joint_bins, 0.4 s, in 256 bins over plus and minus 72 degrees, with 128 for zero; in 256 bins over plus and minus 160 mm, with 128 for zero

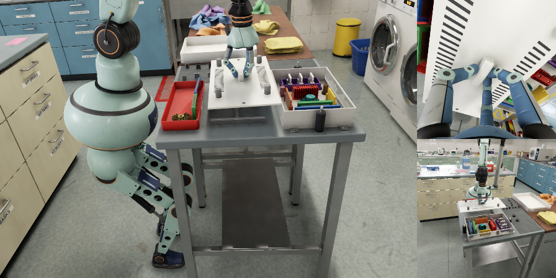R joints 17 6 116 4 47 -17, 369 -118 110, 1 0 -100, 100 -6 1, 9, tips 0 -24 146, 6 4 145, -5 5 146. Torso joints 202. Base. Camera 276 -1119 513, -3 84 -54, 100 -1 -7

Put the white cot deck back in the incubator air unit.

124 145 99 126 140 133 25 128 128 128 128 128 128 128 128 128 128 128 128 128
